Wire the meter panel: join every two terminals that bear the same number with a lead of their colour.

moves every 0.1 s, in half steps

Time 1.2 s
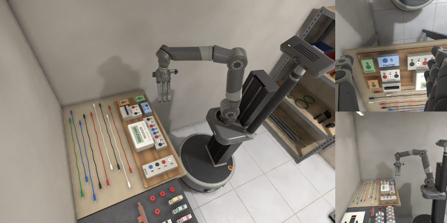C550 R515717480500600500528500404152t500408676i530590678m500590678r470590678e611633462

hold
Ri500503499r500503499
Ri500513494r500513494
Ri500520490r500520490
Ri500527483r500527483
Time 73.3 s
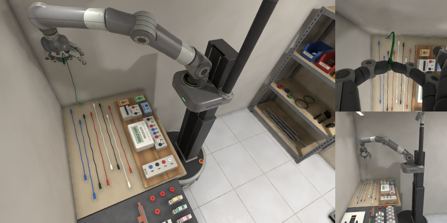C550 R383656455490595529591498540004t500483659i530593677m500511661r470593677e489589430

R501514496
R503530494i500502500r500501500
R510544487504500501500
R516554478508502503500
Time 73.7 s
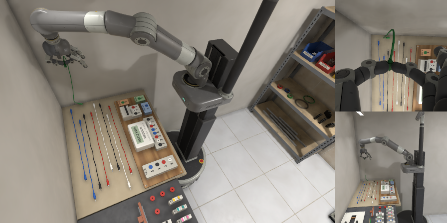C550 R384662454490595530592497540004t500483659i530595677m500511661r470594676e489590428

R523560469512504504500t500510493m500485491
R528560464513504504500t500512492m500483489r500501500e525516433
R531558460513504506500t500514491m500480487e531522424
R535556457511504506500t500511493i500499500m500485491r500498501e533530420
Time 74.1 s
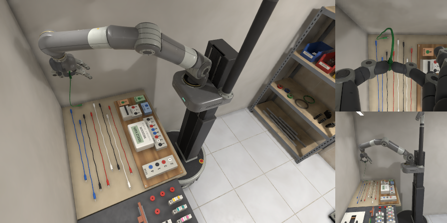C550 R388673448488592538593497538004t500483659i530595677m500511661r470595676e495593414

R539554458512504504500t500509494m500487492r500498500e534530427
R539554458512504504500t500511493m500484490r500499500
R539554458510504504500t500510493m500485491e535534435
R541552458510504504500t500509494m500487492e539538435
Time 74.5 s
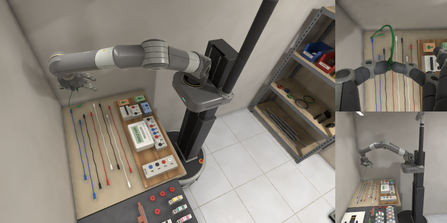C550 R398687437485587546594498534004t500483659i530594677m500511661r470593677e503599398

R544548456510504504500t500511493m500484490r500501500e539530448
R546548457508502501500t500513492i500501499m500481489e538526456
R547548461506502501500t500511493i500500499m500484490
R547546461t500509494m500487492r500499500
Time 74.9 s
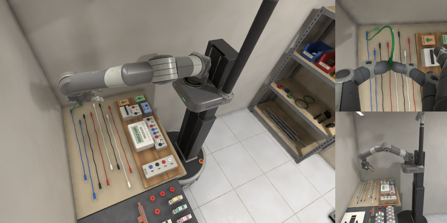C550 R408698428484584552595498532004t500483659i530594676m500511661r470594677e511606387

R540540464
R535534471500500500500i500501500
R528526480r500501500
R519516485
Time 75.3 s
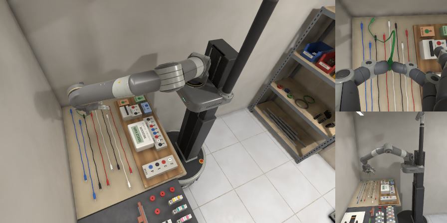C550 R415705422484584552595498532004t500483659i530594676m500511661r470593677e518608382

R510508491
hold
hold
hold
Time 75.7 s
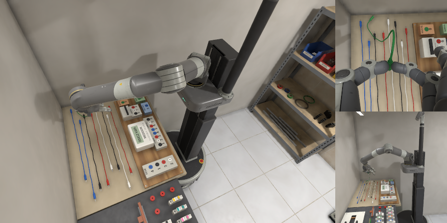C550 R417707420484584552595498532004t500483659i530594676m500511661r470594677e518609382

hold
hold
R520506501
R540512504
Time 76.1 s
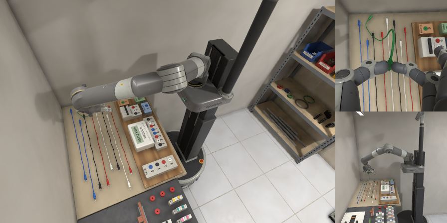C550 R419708420484584552595498532004t500483659i530594676m500511661r470594677e520608381

R557516513502500500500
R565520527506502501500
R566526545510504502500
R563530559514506500500t500510494m500485491
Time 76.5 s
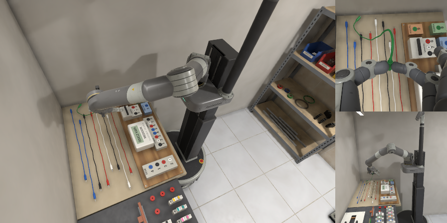C550 R432712426484582555595498531004t500483659i530594676m500511661r470594677e529608377

R555534570518508501500t500509494m500486492e530552468
R544534578520508501500e521564469
R533534582520506501500e506564477
R527536583520506501500e495562483
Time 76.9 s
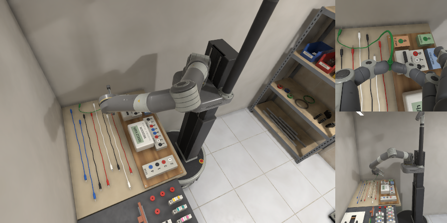C550 R443721446487571569597494524004t500483659i530594676m500511661r470594677e533620371

R521538584520508501500e488568486
R517542584520508501500t500511493m500484490e479580491
R511546583522508504500t500509494m500486492e481586493
R507548582522508504500t500511493m500484490
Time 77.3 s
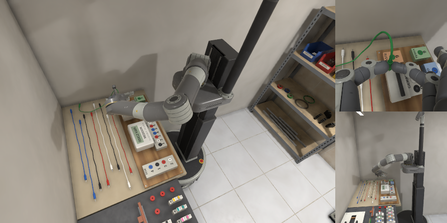C550 R447730465490559580598493517004t500483659i530594676m500511661r470594677e529637369

R505552580522506504500t500510494m500485491
R502558571522506504500t500512492m500482489
R501558557518506503500t500513491m500480487
R499556542512502502500i500499501m500481488r500499500
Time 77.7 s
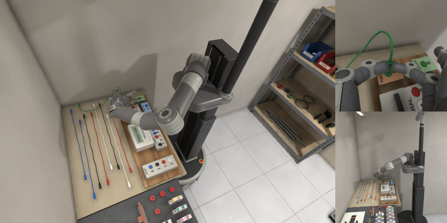C550 R447742480493547588599493511004t500483659i530594676m500511661r470594677e524660371

R500548526506500501500m500480487
R500534512t500512492m500482489
R500518502t500513491m500480487
Rt500510493i500499500m500485490r500499500
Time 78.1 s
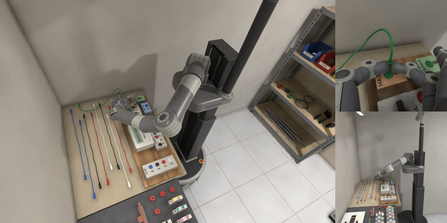C550 R447749483493545589599493511004t500483659i530594677m500511661r470593677e523668374

Rt500509494m500486492
Rr500501500
Ri500508496r500508497
Ri500516491r500516491
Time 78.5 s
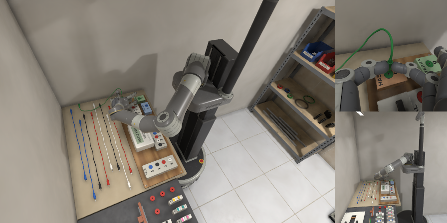C550 R447749482493545589599493511004t500483659i530597675m500511661r470597675e523668373

Ri500516491r500516491
Ri500516490r500516490
Ri500514491r500515489
Ri500511492r500513490
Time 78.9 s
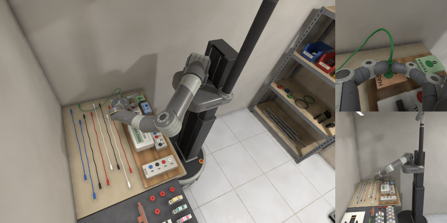C550 R447749482493545589599493511004t500483659i530617663m500511661r470618662e523668373

Ri500509493r500509493
Ri500507494r500505496
hold
hold
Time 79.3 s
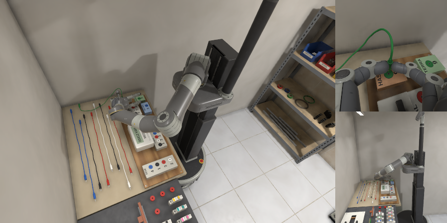C550 R447749482493545589599493511004t500483659i530625656m500511661r470625657e523668373

R500508498502502500500
R501516496504502503500
R500514498
R502510500
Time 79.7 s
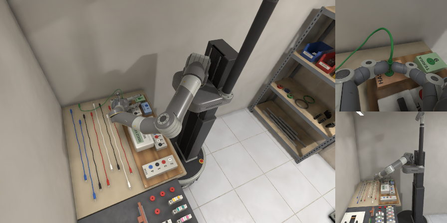C550 R447751482493544590599494510004t500483659i530625656m500511661r470625657e524671374

R500508500
R500506500
R500504500
R500504500
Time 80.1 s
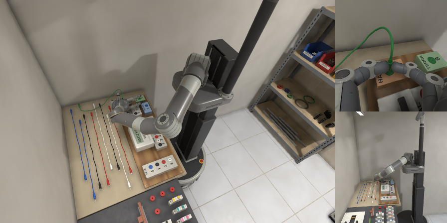C550 R447753482493544590599494510004t500483659i530625656m500511661r470625657e524672374

hold
hold
R500500500
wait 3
R500502500
hold
R500502500
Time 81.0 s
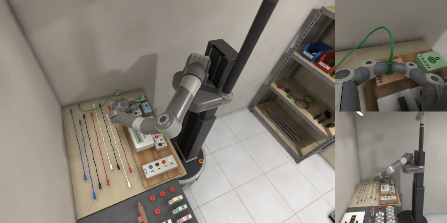C550 R447753482493544590599494510004t500483659i530625656m500511661r470625657e524672374

R500504500
hold
R500504500
hold
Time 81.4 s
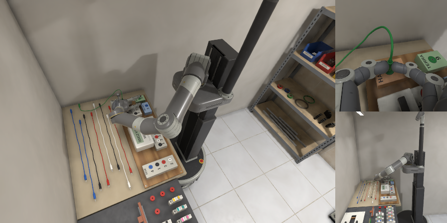C550 R447753482493544590599494510004t500483659i530625656m500511661r470625657e524673374

R500504500
R500506500
hold
R500506502
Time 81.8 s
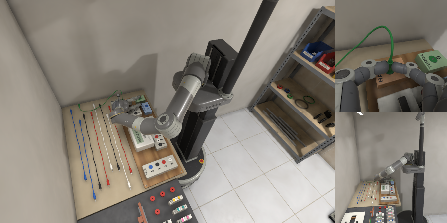C550 R447754482493544590599494510004t500483659i530625656m500511661r470625657e524673375

hold
hold
hold
R500502500t500507496m500489494r500501499
R500500500500500498500t500502498m500496498
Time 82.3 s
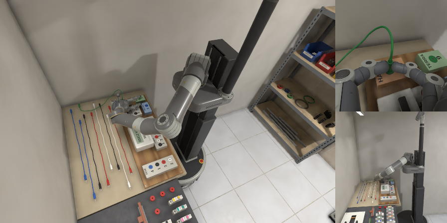C550 R447754482493544590599494510004t500483659i530625656m500511661r470625656e524673375

R499494504501500496500t500499500m500501500r500499500
R501486508503502494500t500498500m500502500r500499501
R502482511503502492500t500496500m500504500
R502486511503500492500t500495500m500505500
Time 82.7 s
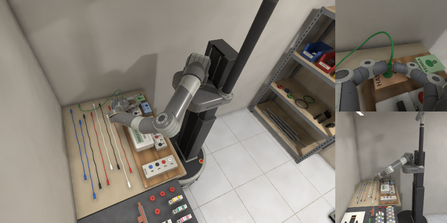C550 R447752483496542590599489509008t500482658i530625656m500512661r470625657e522672375

R501492506t500495500m500507500
Rt500498499i500500501m500505499
hold
Rt500501500
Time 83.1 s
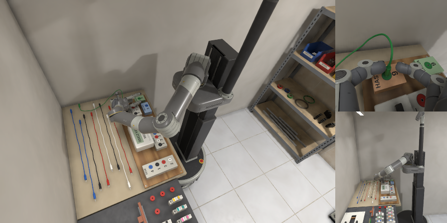C550 R448751484496542591599488510017t500478658i530625656m500519660r470624657e522672375

R500500502t500506500m500495500
hold
Rt500505500m500495500
Rt500504500m500495500
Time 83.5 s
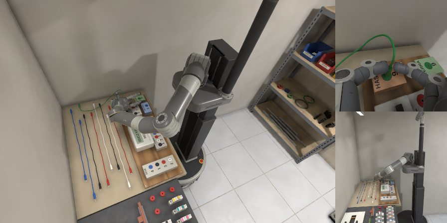C550 R448751484496542591599488510007t500483658i530625657m500514660r470624657e522672375

Rt500504500m500495500
Rt500499500m500495500
Rt500501498i500499501m500497498
Rt500505497i500496503m500492496r500495504
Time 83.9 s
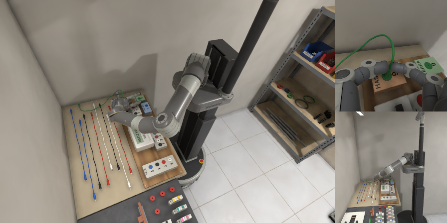C550 R448751484496542591599488510004t500483659i530625657m500510660r470624657e522672375

Rt500509495i500493506m500489493r500493506
Ri500493506m500488493r500492506
Rt500509495i500492506r500492506
Ri500492506r500492506
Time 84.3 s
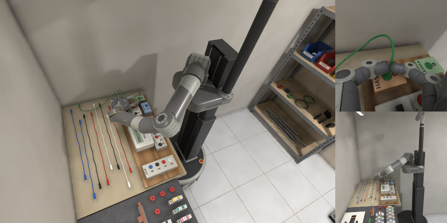C550 R447751484496542591599488510001t500484658i530615665m500508659r470615665e522672375

Ri500492506r500492505
Ri500492505r500492505
Ri500492505r500492505
R502506500i500494504r500492505
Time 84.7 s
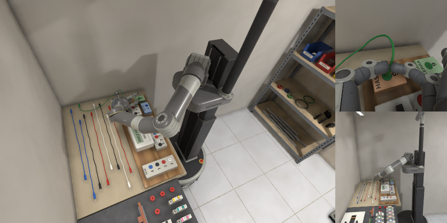C550 R447751484496542591599488509001t500484658i530605671m500508659r470605671e522672375

R502512500i500493504r500492504
R500518498i500496502r500492504
R500522498
R502524500i500498501r500496502
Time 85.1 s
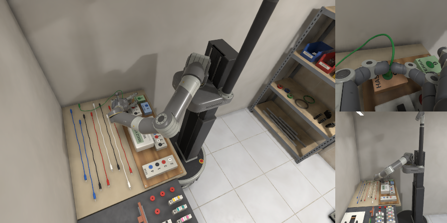C550 R447753484496541591599488509001t500485658i530601674m500509659r470596675e522674376

R502524498
R502524498e493504505
hold
R502524498
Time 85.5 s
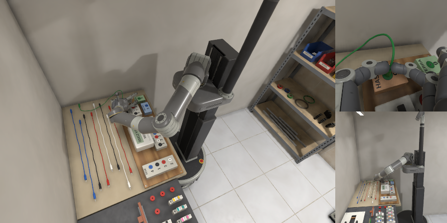C550 R447753484496541591599488509001t500485657i530599675m500509658r470595676e521673376

hold
R502522498i500499500m500489495
R502510500t500504497i500506496m500494497r500508496
R500498500t500496500i500515491m500505500r500520489
R500496500t500491501i500519488m500513502r500522487
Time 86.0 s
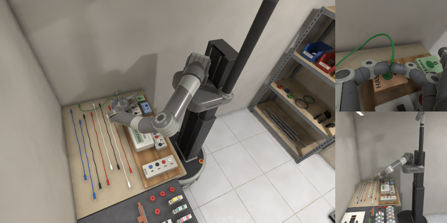C550 R447752484496542591599488509003t500484657i530605671m500510658r470604672e521672376

R500494500t500490501i500518488m500514502r500516489
R499478494i500513490r500512490
R496458487t500497500m500504500r500508493
R489438480
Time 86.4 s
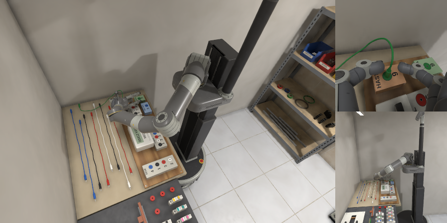C550 R447747483496542591599488510025t500475658i530623658m500523660r470622659e522669374

R478426476495502505500e506452487
R466428474480504521500e509438485
R457436477466504537500e498406489
R451448480456506544500
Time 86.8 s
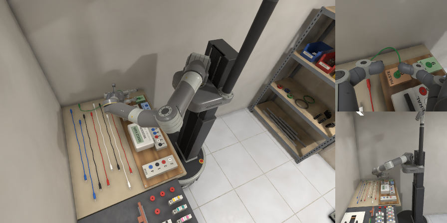C550 R440732477490554584600505508025t500475658i530624657m500523660r470624657e522653371

R446460483450510545500
R443468487448514544500
R443474487448516542500e451376551
R441482488447520538500e444384568
